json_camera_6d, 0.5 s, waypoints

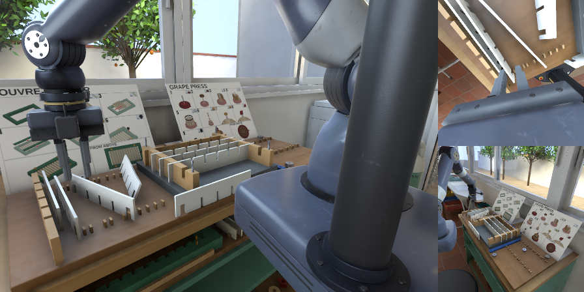R -272 49 471, -1 95 30, 89 -13 44, 22. Base. Camera 317, 2 -96 -29
{"arm": {"position": [-0.272, 0.049, 0.471], "rotation": [-0.459, -0.269, 0.847, 0.888, -0.129, 0.440], "gripper": 0.022}, "base": [0.000, 0.000, 0.000]}

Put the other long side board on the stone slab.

{"arm": {"position": [-0.302, 0.099, 0.425], "rotation": [-0.643, -0.231, 0.730, 0.765, -0.175, 0.619], "gripper": 0.022}, "base": [0.000, 0.000, 0.000]}
